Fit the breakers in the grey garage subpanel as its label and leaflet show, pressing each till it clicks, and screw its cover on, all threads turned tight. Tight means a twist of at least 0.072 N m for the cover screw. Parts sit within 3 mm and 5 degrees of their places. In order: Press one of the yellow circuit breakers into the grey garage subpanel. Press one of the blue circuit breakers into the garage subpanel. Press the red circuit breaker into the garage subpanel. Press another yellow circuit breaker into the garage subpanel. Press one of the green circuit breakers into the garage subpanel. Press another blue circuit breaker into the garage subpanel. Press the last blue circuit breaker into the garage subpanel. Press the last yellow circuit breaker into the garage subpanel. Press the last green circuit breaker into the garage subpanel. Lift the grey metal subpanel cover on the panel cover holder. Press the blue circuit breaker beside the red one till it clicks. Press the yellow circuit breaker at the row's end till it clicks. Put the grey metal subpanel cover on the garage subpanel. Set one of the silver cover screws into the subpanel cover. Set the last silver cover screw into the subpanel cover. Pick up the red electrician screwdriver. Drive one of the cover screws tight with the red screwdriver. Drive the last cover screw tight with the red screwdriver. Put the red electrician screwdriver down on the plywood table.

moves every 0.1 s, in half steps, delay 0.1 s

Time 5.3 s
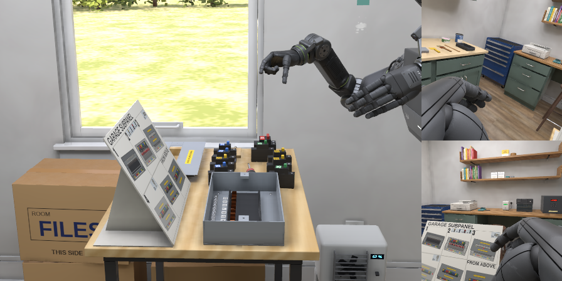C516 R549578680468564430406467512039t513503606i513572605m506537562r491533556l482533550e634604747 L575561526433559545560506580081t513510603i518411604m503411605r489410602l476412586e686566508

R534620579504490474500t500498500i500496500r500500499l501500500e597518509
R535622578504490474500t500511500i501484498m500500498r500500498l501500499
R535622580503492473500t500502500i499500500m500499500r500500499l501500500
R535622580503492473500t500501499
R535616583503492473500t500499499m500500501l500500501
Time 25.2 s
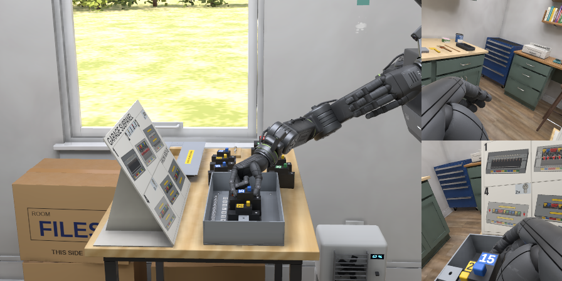C516 R522631587496562422400500505022t514516604i512562605m506538553r492536547l482535543e587612685 L575561526433559545559506580081t513510603i518411604m503411605r489410602l476412586e686566508

R500498503
Rt501521495
R501498501499498501500
R500506500502498504500
R499516499502496507500
R497522497503498508500
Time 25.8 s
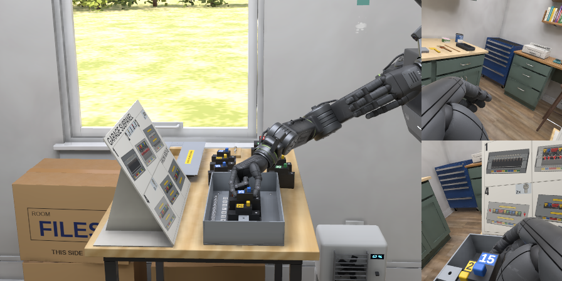C516 R521632587496562422400499504022t514515604i512562605m506538553r492536547l482535543e587612684 L575561526433559545559506580081t513510603i518411604m503411605r489410602l476412586e686566508

R497526497
R499526499
R501528501t500522495
R503528500e504504496
R501532501e504504496
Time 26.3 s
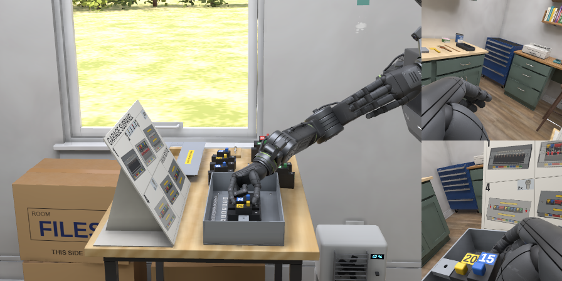C516 R521637586494562422400496504022t515515604i512562605m506538553r492536547l482535543e588614683 L575561526433559545559506580081t513510603i518411604m503411605r489410602l476412586e686566508

Re503504494
R501526501t496521494i503479494
Rt498521495
hold
hold
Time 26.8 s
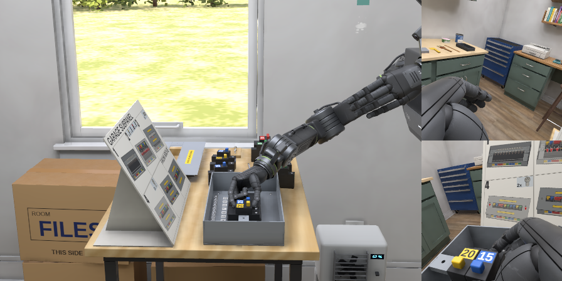C516 R521639587494562422400495504021t518516604i514562605m506538553r492536547l482535543e588614683 L575561526433559545559506580081t513510603i518411604m503411605r489410602l476412586e686566508

hold
R500506500t498511498i500489498
R501498501t499500500i499500500
R501496501t500499500i500501500
R500492503501500499500t500498500i500502500
R502474507t500498500i500502500
R504452517t500498500i500503500
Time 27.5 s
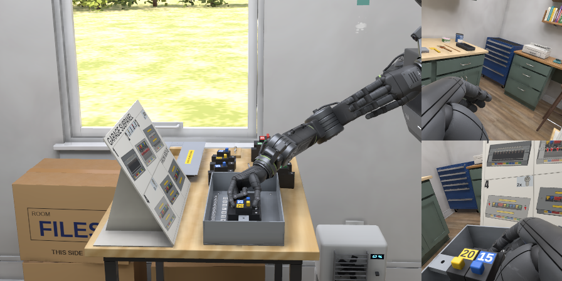C516 R521638587494563422400496504026t517513605i514564605m506538553r492536547l482535543e588614683 L574561526433559545559506580081t513510603i518411604m503411605r489410602l476412586e686566508

R508434539t499494500i500505500m500499503r500500501l500500502
R512432565t497495500i499505500m500499506r500498505l500499502
R516446596t496497500m500499506l500498505e505478593
R521468619m500500505r500499503l500499503e518482614
R524486638m500500504r500500502e532484626
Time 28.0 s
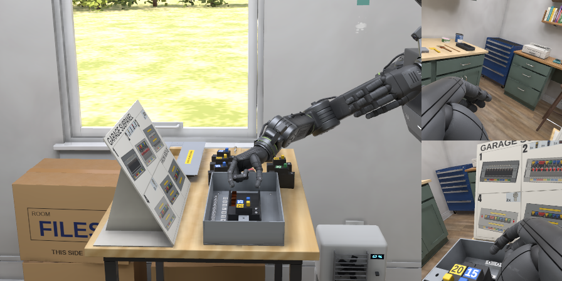C516 R522627599494563423400496504033t514508605i513570605m506536559r492534552l482533547e588610697 L575561526433559545560506580081t513510603i518411604m503411605r489410602l476412586e687566508

R527496646500500497500t499500500r500500502l501500501e543482631
R529500650l501500501
R527500652r500500502
R527500652r500500502l500500501
R527498652l500500501
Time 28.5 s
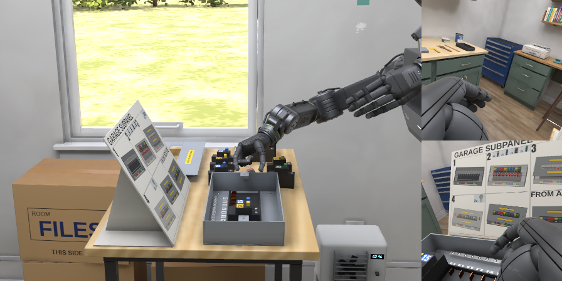C516 R527627625494563423400496505033t513508605i513570605m506536562r492534554l482533548e595607717 L575561526433559545560506580081t513510603i518411604m503411605r489410602l476412586e687566508

R527498652501500499500l500500501e573446610
R529500653l500500501
R527500652l500500501
R527500652
R526498653500500497500
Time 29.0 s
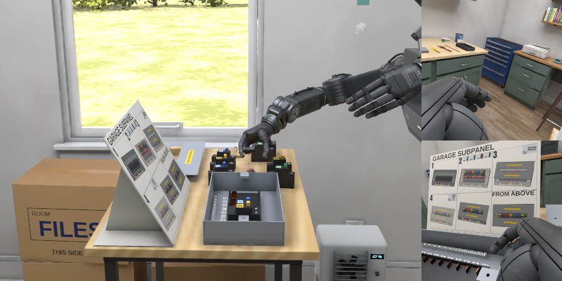C516 R532627654494564423400497505033t513508605i513570605m506536562r492534555l482533549e610598738 L575561526433559545559506580081t513510603i518411604m503411605r489410602l476412586e687566508

R526498653
R526498653
R526498653
R526498650
R526498650500500500500
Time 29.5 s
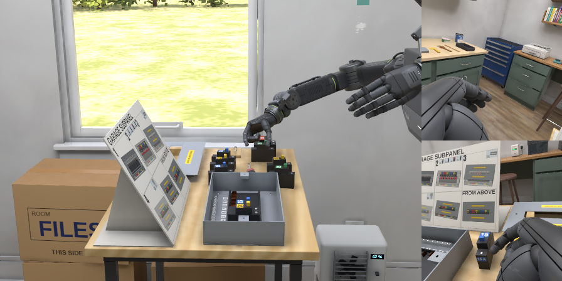C516 R537627687495564423400498505033t513508605i513570605m506536562r492534555l482533550e629587751 L575561526433559545559506580081t513510603i518411604m503411605r489410602l476412586e686566508

R527498649
R527498649500500500500
R527498649
R527498649501500499500
R526496647
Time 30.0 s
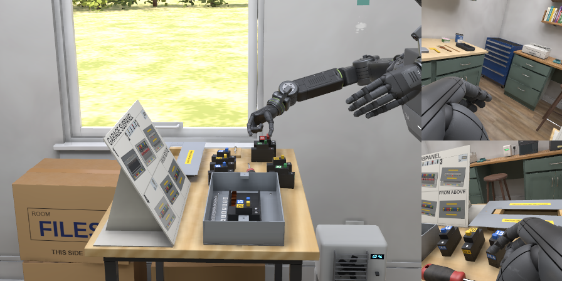C516 R542627716495564423400499505033t513508605i513570605m506536562r492534555l482533550e640584754 L575561526433559545559506580081t513510603i518411604m503411605r489410602l476412586e686566508

R526498647
R525504645e503496500
R525512636e489504498
R521516614
R517520588
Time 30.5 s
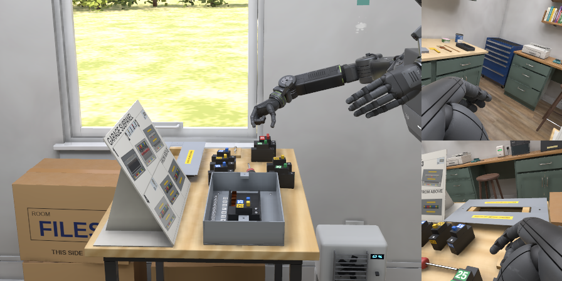C516 R547628744495564423400499506033t513508605i513570605m506536562r492534555l482533550e640583754 L575561527433559545559506580081t513510603i518411604m503411605r489410602l476412586e686566508

R511516553
R506510527
hold
hold
hold
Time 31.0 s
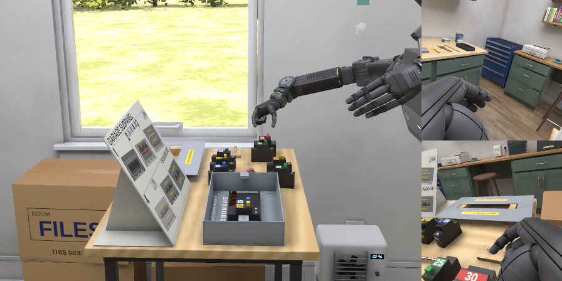C516 R548630751495564424400499505033t513508605i513570605m506536562r492534555l482533550e638585754 L575561526433559545559506580081t513510603i518411604m503411605r489410602l476412586e686566508

hold
R502510480500502500500
R503522464
R503536455501502499500
R504542457
R503546467
